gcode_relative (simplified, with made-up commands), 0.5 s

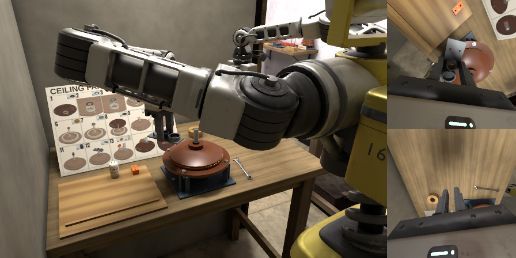R 581 -150 198, 1 0 -100, -99 -10 -1, 14. L 447 216 175, 0 0 -100, 54 -84 1, 37. Base. Camera -254 493 542, 80 -42 -42, -47 -88 -1

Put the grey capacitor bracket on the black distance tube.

T2 G91 G1 X-2.8 Y-78.0 Z21.1 A0.1 B0.3 C40.9 S27.3
